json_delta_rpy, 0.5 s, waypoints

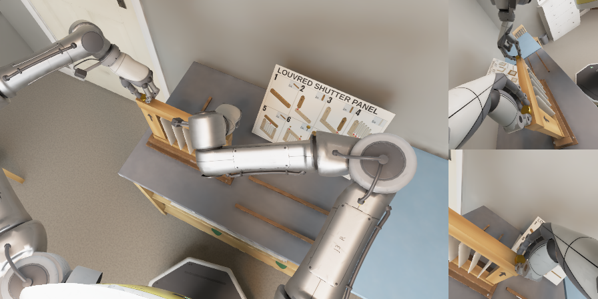R 582 -7 320, 0 1 -100, 98 -20 0, 16, tips 16 34 134, 26 67 135, 6 66 135, -11 46 60. L 639 266 319, 1 0 -100, 2 100 0, 16, tips 16 -33 133, 25 -66 135, 6 -65 135, -11 -47 60. Base. Camera 184 -133 1100, 40 12 -91, 26 -97 -2

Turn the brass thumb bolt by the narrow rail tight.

{"right": {"position": {"x": 0.0, "y": 1.2, "z": -1.0}, "rotation": {"roll": -0.8, "pitch": 0.1, "yaw": -51.1}, "grip": 0.01, "thumb": {"thumb_x": 1.0, "thumb_y": 23.0, "thumb_z": -8.0}, "index": {"index_x": -2.1, "index_y": -11.4, "index_z": -4.1}, "middle": {"middle_x": 0.3, "middle_y": -11.8, "middle_z": -4.9}, "ring": {"ring_x": 0.0, "ring_y": -0.8, "ring_z": 0.6}}, "left": {"position": {"x": 2.2, "y": 0.5, "z": -1.1}, "rotation": {"roll": 0.2, "pitch": 0.7, "yaw": -51.4}, "grip": 0.01, "thumb": {"thumb_x": 0.9, "thumb_y": -22.7, "thumb_z": -8.0}, "index": {"index_x": -1.8, "index_y": 10.6, "index_z": -3.7}, "middle": {"middle_x": -0.2, "middle_y": 9.0, "middle_z": -3.9}, "ring": {"ring_x": 0.0, "ring_y": 0.7, "ring_z": 0.3}}, "base": {"forward": 0.0, "left": -0.1, "turn_left": 0.0}}
